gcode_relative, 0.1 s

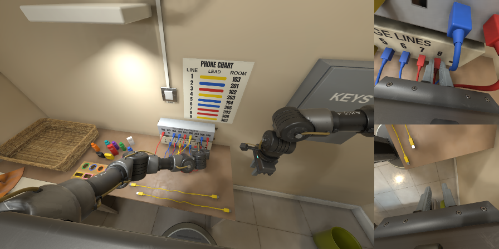R 414 -259 1026, 0 0 -100, 100 -5 0, 26. L 614 -22 845, 76 -4 -64, -5 -100 0, 14. Base. Camera 131 10 1571, 69 9 -72, 12 -99 0

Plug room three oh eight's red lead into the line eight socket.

T2 G91 G1 X-0.3 Y0.1 Z-0.1 A0.0 B-0.1 C0.2 S23.7
